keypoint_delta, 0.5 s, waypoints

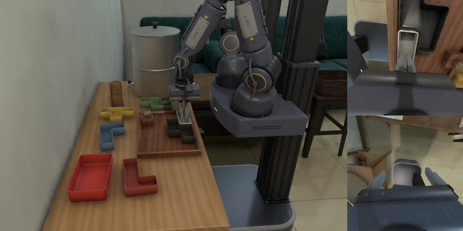R 242 375 1602, 0 100 -1, 96 0 29, 110. L 39 519 996, 1 100 0, -100 1 -9, 7. Base. Camera 556, 0 46 89, 100 0 0

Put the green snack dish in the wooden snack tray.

R500500500 L459457540456498528537498535 B500500500
